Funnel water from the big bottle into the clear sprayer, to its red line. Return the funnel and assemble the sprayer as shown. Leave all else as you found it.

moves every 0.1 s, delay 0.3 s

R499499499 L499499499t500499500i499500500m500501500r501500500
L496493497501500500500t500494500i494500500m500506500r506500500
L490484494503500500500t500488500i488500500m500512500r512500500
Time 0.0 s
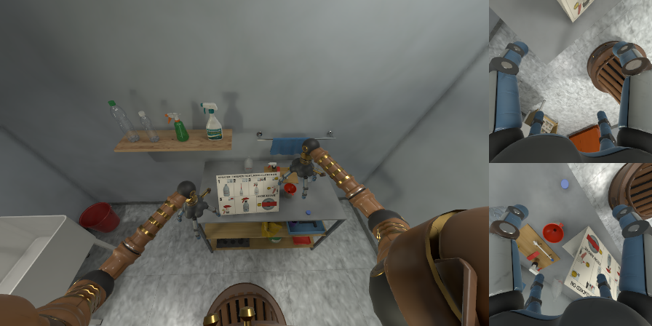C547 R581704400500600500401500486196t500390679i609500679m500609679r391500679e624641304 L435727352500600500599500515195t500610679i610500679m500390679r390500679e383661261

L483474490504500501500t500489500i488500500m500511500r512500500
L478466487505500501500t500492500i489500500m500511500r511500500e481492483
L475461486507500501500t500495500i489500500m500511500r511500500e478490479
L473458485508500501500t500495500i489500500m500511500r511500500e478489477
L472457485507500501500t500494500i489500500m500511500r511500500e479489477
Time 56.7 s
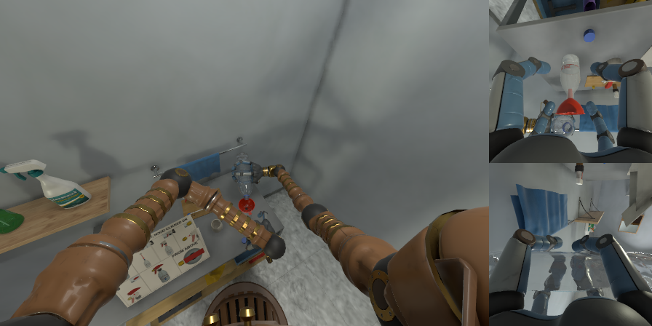C547 R483697408400501492505431428032t500466675i521496673m496517673r471501673e571656318 L513717333480581555453542422109t500564678i564500678m500436678r436500679e440618332

hold
hold
hold
hold
hold
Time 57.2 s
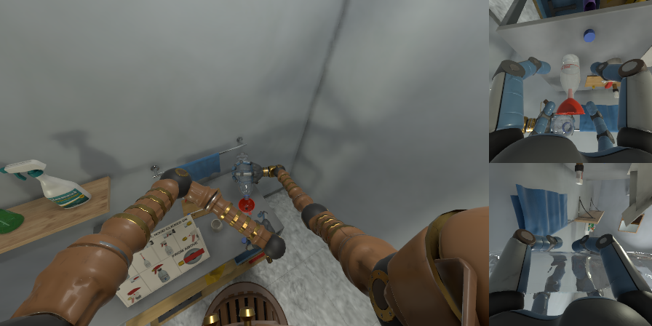C547 R484697408400500492506430428032t500466675i521496673m496517673r471501673e570655318 L513717333480581555453542422109t500564678i564500678m500436678r436500679e440618332

hold
hold
hold
hold
hold
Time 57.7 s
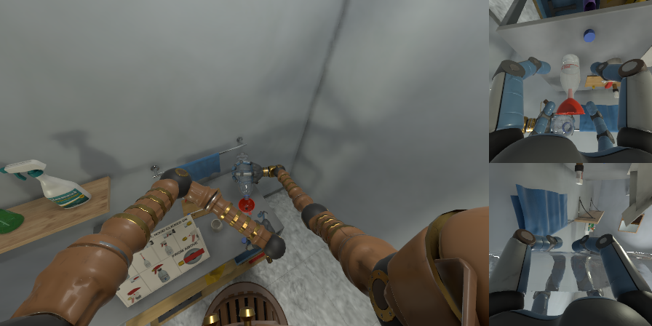C547 R484697408400500492506430428032t500466675i521496673m496517673r471501673e570655318 L513717333480581555453542422109t500564678i564500678m500436678r436500679e440618332

hold
hold
hold
R496501498495501499500
R493504498488502499500
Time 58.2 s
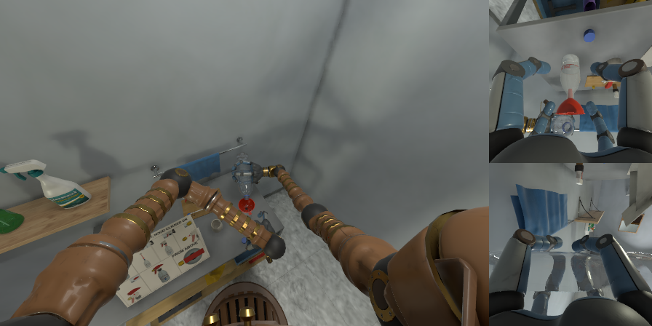C547 R484697408400500492506430428032t500466675i521496673m496517673r471501673e570655318 L513717333480581555453542422109t500564678i564500678m500436678r436500679e440618332

R491507498483503499500
R490508498479504498500e498500501
R490509497476504498500
R490508498475504499500
R489508498475505500500
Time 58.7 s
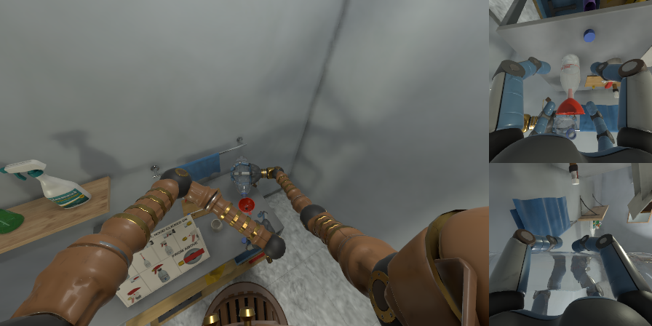C547 R481699408400500494504420441032t500466675i521496673m496517673r471501673e569656318 L513717333480581555453542422109t500564678i564500678m500436678r436500679e440618332

R489507498475505500500
R489507497475504500500
R489506498475504500500
R489506498476505501500
R489506498476505501500e498503498
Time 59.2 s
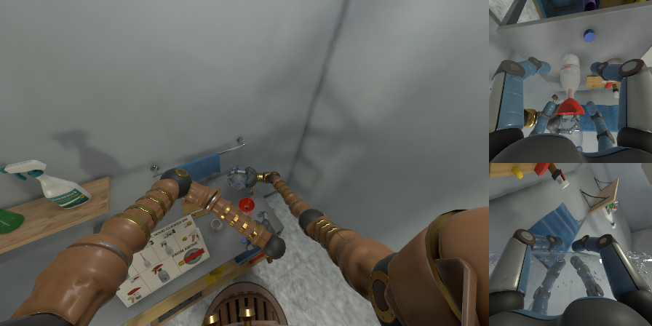C547 R475705408400500503500400491032t500466675i520496673m496517673r471501673e568659314 L513717333480581555453542422109t500564678i564500678m500436678r436500679e440619332

R488507497475505502500
R489507498475505502500
R490510498476504503500
R491510498477504503500
R493514498481504502500
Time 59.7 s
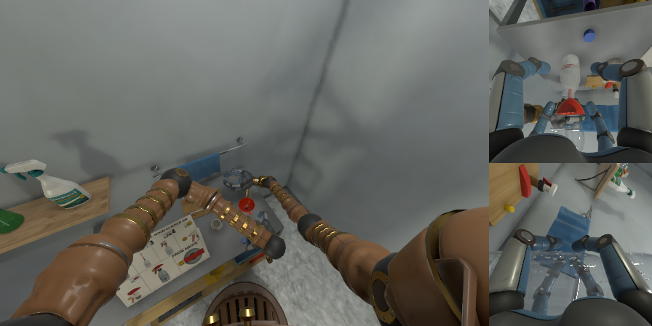C547 R470709408401500510503406535032t500466675i520496673m496517673r471501673e566662311 L513717333480581555453542422109t500564678i564500678m500436678r436500679e440618332

R497515498487503501500
R499515498494501500500
R500512499
R499506499
hold
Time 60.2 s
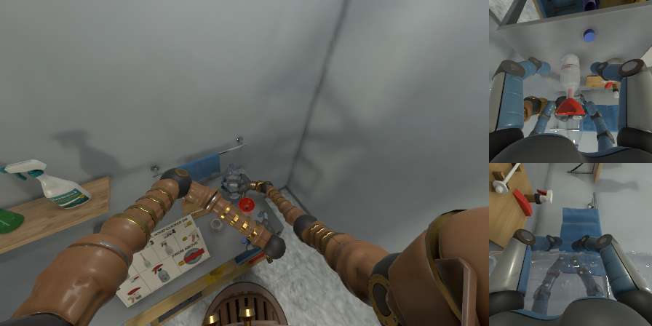C547 R466718408401500517512428568032t500466675i520496673m496517673r471501673e562662310 L513717333480581555453542422109t500564678i564500678m500436678r436500679e440618332

R499499498
hold
R500498498499500500500
hold
hold
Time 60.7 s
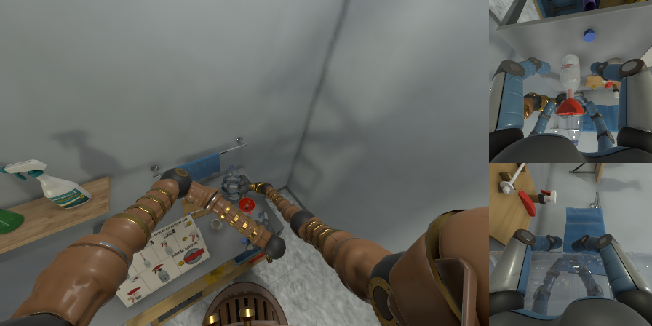C547 R466721408401501517511428568032t500466675i520496673m496517673r471501673e559660313 L513717333480581555453542422109t500564678i564500678m500436678r436500679e440618332

hold
hold
hold
R499501498
R499503498
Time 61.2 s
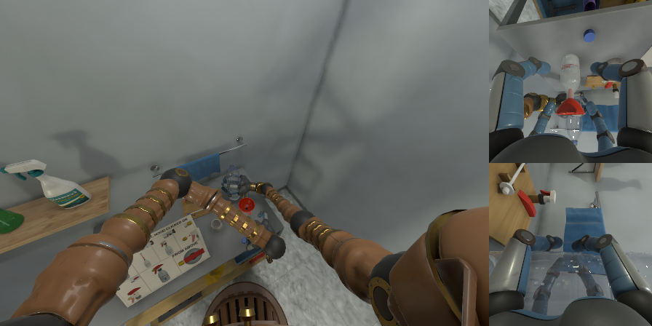C547 R466721408401500517512429569032t500466675i520496673m496517673r471501673e559660313 L513717333480581555453542422109t500564678i564500678m500436678r436500679e440618332

R499504498
R500504499
R500497497
hold
hold
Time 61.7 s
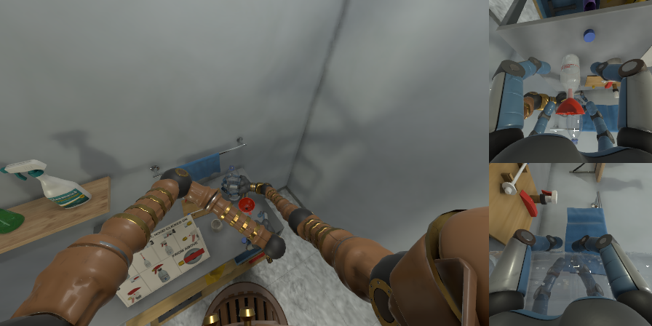C547 R466722409401501517511429569032t500466675i520497673m496517673r471502673e557659315 L513717333480581555453542422109t500564678i564500678m500436678r436500679e440619332

hold
hold
hold
R500498498t500503499i495502498m503494498r503499499 L497490500497505502500
Rt500501500i499500500m500499500r501500500 L494481502493512505500
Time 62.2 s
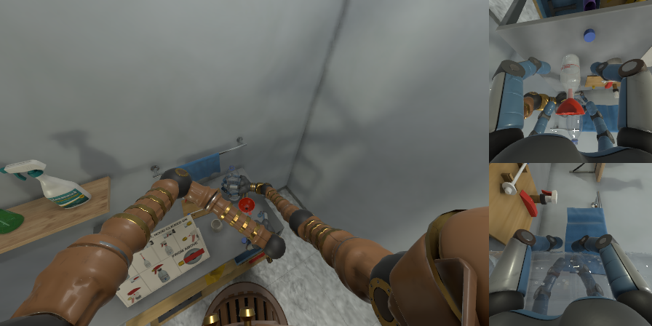C547 R466722408401501517512429569032t500466675i520496673m496517673r471502673e558660314 L513717333480581555453542422109t500564678i564500678m500436678r436500679e440618332

Rt500499500i501500500m500501500r499500500 L493475506490518506500
Rt500499500i501501500m501501500r499500500 L492473509488522507500e480455516
Rt500498500i501502500m501500499r499499500 L492473512486526508500e478448516
Rt500498500i501502500m502501499r499498500 L493476515484529509500e476447513
Rt500491502i513504502m503513502r491497502 L495480518484531508500e478450509
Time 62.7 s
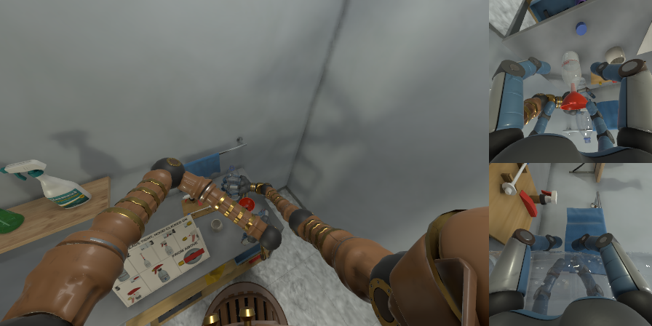C547 R466722408401500517512429569037t500464675i522494673m494520674r469503674e558659315 L511709335485586549435529430109t500564678i564500678m500436678r436500679e435610336

Rt500481503i529505504m505532504r480496504 L495484521484531507500
Rt500472503i540506504m506544504r470495504 L495487522485531506500
Rt500468501i544505501m505542502r465496502 L495490523486530504500e489461502
Ri525502500m502524501r471499500e495494506 L494492522487528503500e493465501
Rt500486500i514500501m500514501r483501500 L494491522487525502500e491477500
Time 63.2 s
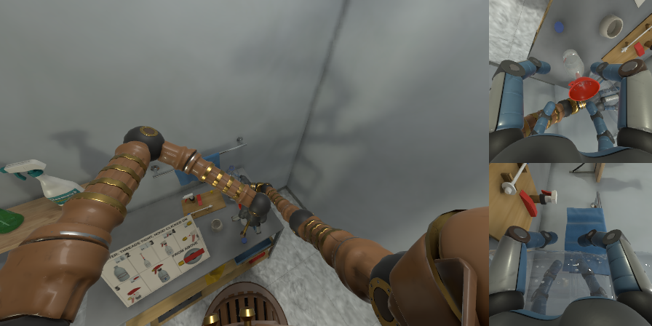C547 R466722408401500517512429569073t500448678i542498677m498540676r454501677e558660314 L508698344493595529404501474109t500564678i564500678m500436678r436500679e425582342

Rt500490500i509499501m499511501r489502500 L493492521488523501500e489487498
Rt500488501i512499501m499514501r489501501 L493493519490522500500e489495498
R504498497i510499500m500512500 L493493517492519499500e491499498
R514498495t500496500r495500500 L494494513494514499500
R523498494t500501500i503500500 L496496507497508499500
